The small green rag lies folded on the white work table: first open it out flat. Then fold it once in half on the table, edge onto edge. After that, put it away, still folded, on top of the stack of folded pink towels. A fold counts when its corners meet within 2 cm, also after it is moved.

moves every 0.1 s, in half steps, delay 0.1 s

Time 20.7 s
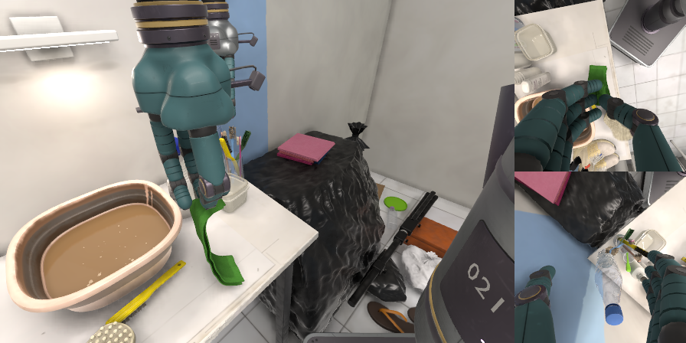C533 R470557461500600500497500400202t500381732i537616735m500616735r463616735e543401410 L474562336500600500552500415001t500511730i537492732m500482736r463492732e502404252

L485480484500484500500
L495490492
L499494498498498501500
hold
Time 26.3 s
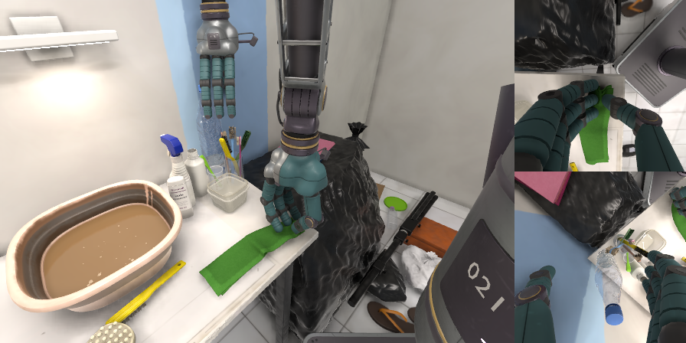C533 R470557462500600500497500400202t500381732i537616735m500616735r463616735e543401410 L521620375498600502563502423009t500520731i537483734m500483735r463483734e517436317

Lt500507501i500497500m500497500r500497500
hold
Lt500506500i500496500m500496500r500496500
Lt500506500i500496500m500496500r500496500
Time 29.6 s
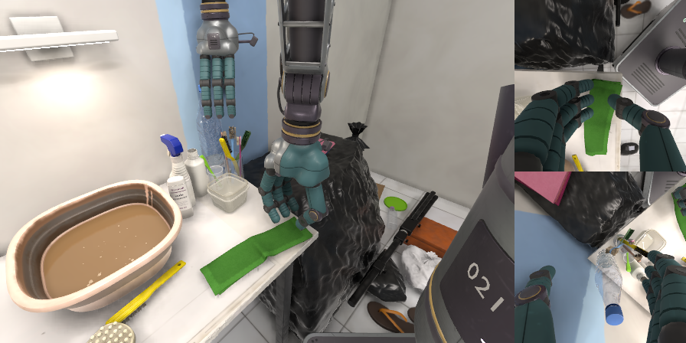C533 R469557462500600500497500400202t500381732i537616735m500616735r463616735e543401410 L521612375497600503563504423028t500530732i537474734m500475735r463473734e518429314

L503488498t500493498i500504499m500505499r500503499
Lt500499500i500501500m500501500r500500501
Lt500494498i500503499m500503499r500503499
Lt500501501i500498500m500498500r500500501
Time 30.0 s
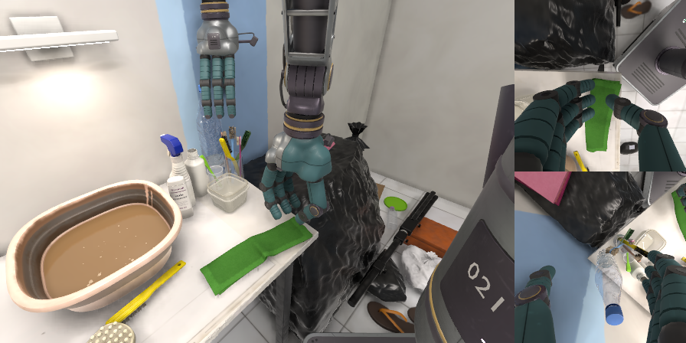C533 R470557462500600500497500400202t500381732i537616735m500616735r463616735e543401410 L521610375497600502563504423021t500526731i537477734m500477734r463475734e518428313

L502498499
L503506493502504499500i500498501
L505516485502510499500
L506528477500514500500
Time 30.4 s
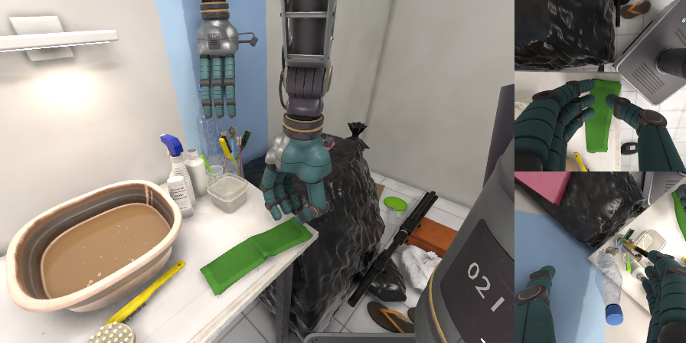C533 R470557462500600500497500400202t500381732i537616735m500616735r463616735e543401410 L521611374498600503562503422022t500526732i537475734m500476734r463475735e518429313

L508532476500516500500
L508528483500512500500t500501500
L502520489501506502500
L502512496
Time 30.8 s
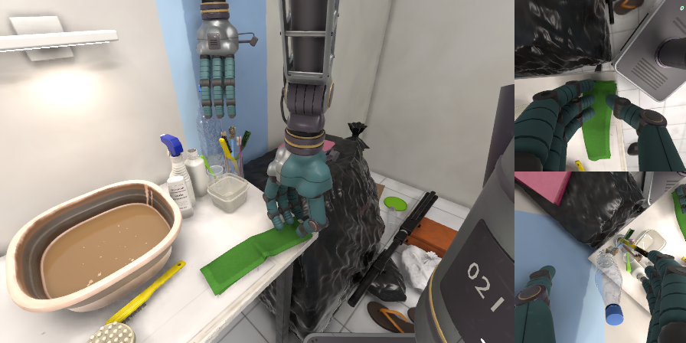C533 R470557462500600500497500400202t500381732i537616735m500616735r463616735e543401410 L522618371498600503554503416023t500527732i537475735m500476734r463475735e517432314

L502512499
L500508500
L501506497
hold
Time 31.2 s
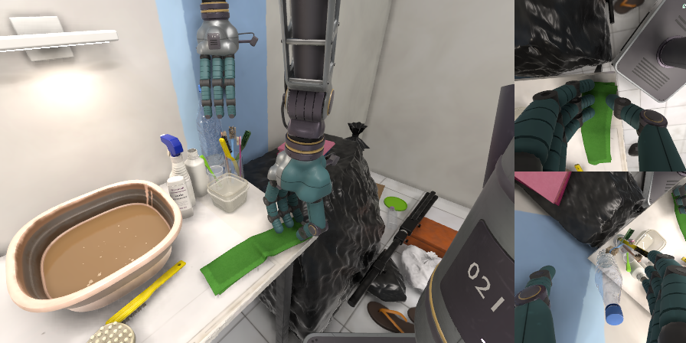C533 R470557462500600500497500400202t500381732i537616735m500616735r463616735e543401410 L522620371498600503554503416023t500527732i537475735m500476734r463475735e517434316

hold
hold
L501502497t500501501
L501504497r500501500
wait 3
Lt500494498i500504499m500503499r500504499
Lt500488496i500507498m500506498r500507498
Lt500484494i500509497m500508497r500509497
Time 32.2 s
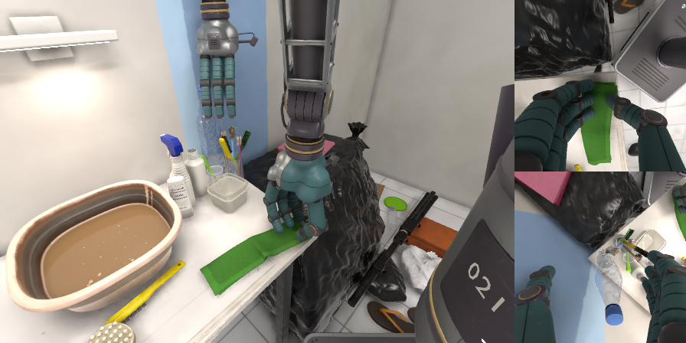C533 R470557462500600500497500400202t500381732i537616735m500616735r463616735e543401410 L522621371498600503554503416020t500525731i537476734m500477734r463477734e517435316

L502502499t500484494i500509497m500509498r500509497
Lt500487495i500508497m500508498r500508497
Li500505499r500506499
Lt500496499m500505499r500503500
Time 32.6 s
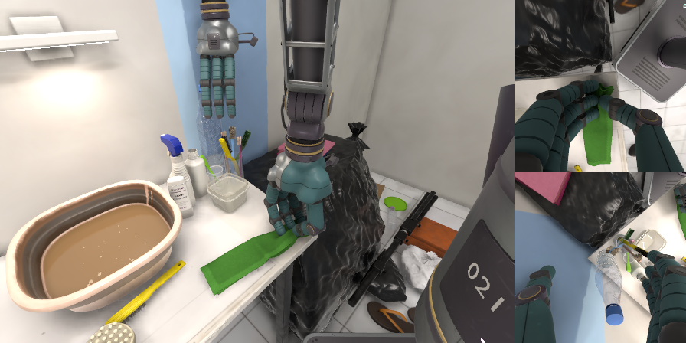C533 R470557462500600500497500400202t500381732i537616735m500616735r463616735e543401410 L522621371498600503554504416000t500511726i537487731m500483732r463487731e518435317

Lt500499501i500500501m500504500r500500501
Lt500501502i500498502m500503500r500498501
Lt500498500i500500501m500505499r500500501
Lt500498500
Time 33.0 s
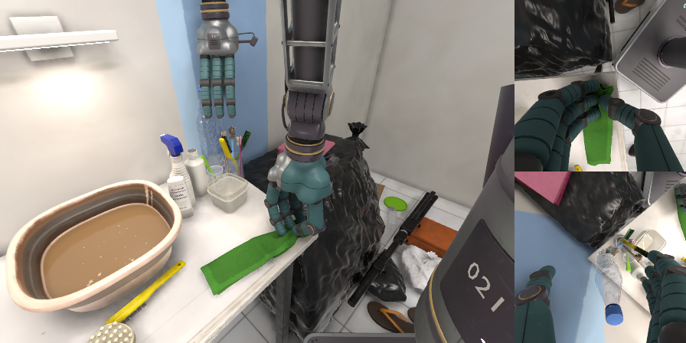C533 R470557462500600500497500400202t500381732i537616735m500616735r463616735e543401410 L522621371498600503554504416000t500511727i537487732m500483733r463487732e518434317

Lt500492497i500505499m500508498r500505499
Lt500491496i500506498m500509497r500505498
Lt500489496i500506498m500510497r500506498
Lm500511497
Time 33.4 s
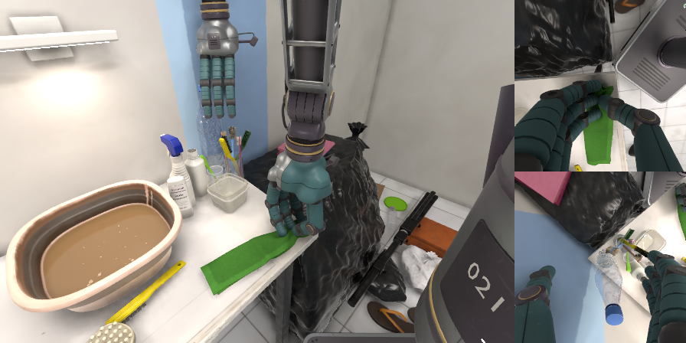C533 R470557462500600500497500400202t500381732i537616735m500616735r463616735e543401410 L522621371498600503554504416000t500510727i537491731m500483733r463491731e518434317

Lt500489495
Lt500489495i500502500m500512497r500502500
Lt500488495i500502500r500502500
Lm500513496
Li500502500
Lm500514496r500502500
Lt500487494r500502499
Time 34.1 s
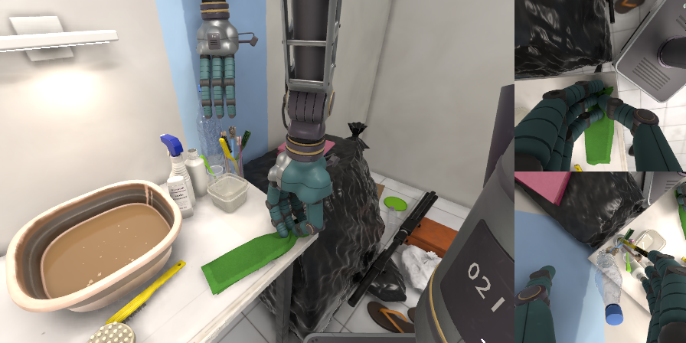C533 R470557462500600500497500400202t500381732i537616735m500616735r463616735e543401410 L522621371498600503554504416000t500509728i537495730m500483734r463495731e518434317

hold
Li500501500r500502499
L502500499
L500494500
L500486500i500501500
L500478500t500487494m500515495
L500472500i500502499r500502500
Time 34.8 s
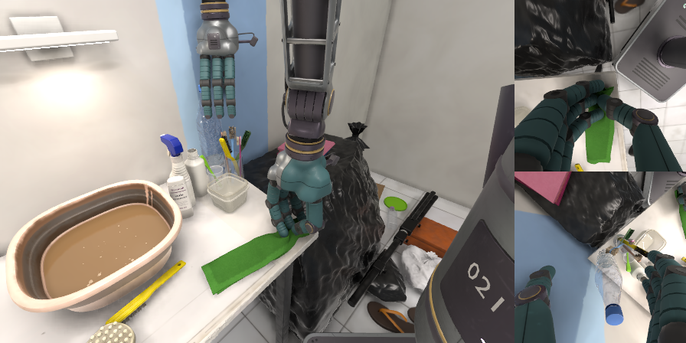C533 R470557462500600500497500400202t500381732i537616735m500616735r463616735e543401410 L522620371498600503554504416000t500508728i537496731m500482736r463497730e518434316

L500470500t500488495m500517494
L501474502
L501480502t500489495i500501500e483504485
L501486502i500501500m500518493r500501500e482510488
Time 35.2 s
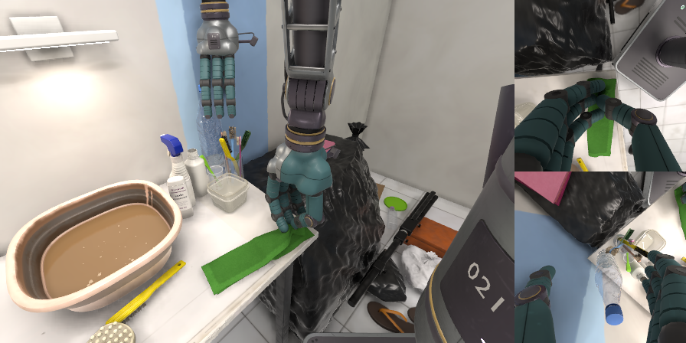C533 R470557462500600500497500400202t500381732i537616735m500616735r463616735e543401410 L522615371498600503554504416000t500506728i537498730m500481736r463498730e518430314

Lt500489495m500519493r500502500e488510493
Li500501500
hold
Lt500489494i500501500
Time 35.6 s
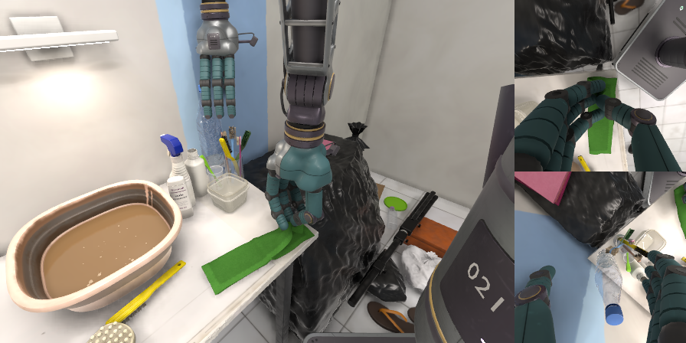C533 R470557462500600500497500400202t500381732i537616735m500616735r463616735e543401410 L522613372498600503554504416000t500505728i537499730m500481737r463499730e516430312

Lt500488494i500501500m500520493r500501500
hold
L498494504i500501500
L493490512
L487486520i500501500m500520492r500501500
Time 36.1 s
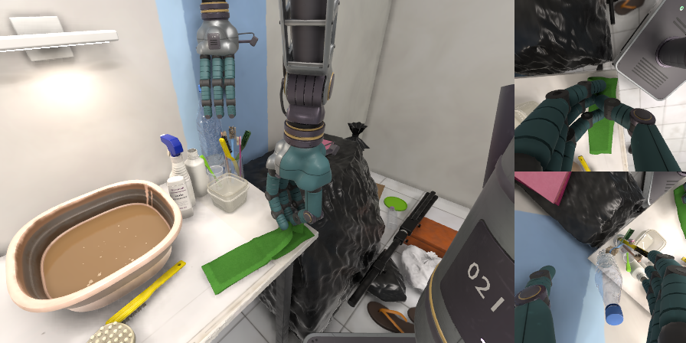C533 R470557462500600500497500400202t500381732i537616735m500616735r463616735e543401410 L521613372498600503554504416000t500502726i537500730m500484737r463501730e516430312

L483486525i500501500m500518493
L481490529
L480494532i500501500
L481498534t500492496i500500501
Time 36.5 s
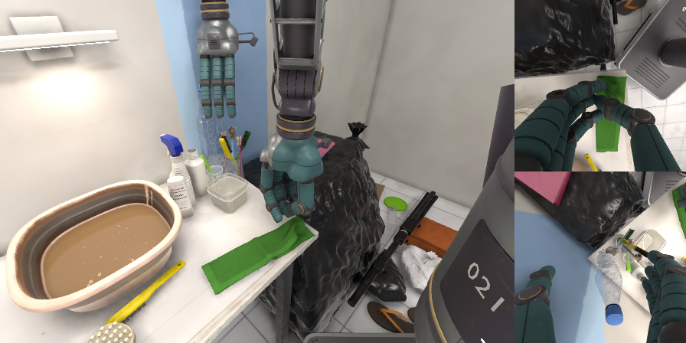C533 R470557462500600500497500400202t500381732i537616735m500616735r463616735e543401410 L517611379498600503554503416000t500502726i537501730m500482737r463501730e513433311

L479500533t500492497m500519493
L480502532t500493497m500518493r500499500
L480502532t500499500i500497502m500515495r500496502
L487502520t500505502i500494502m500511496r500493503
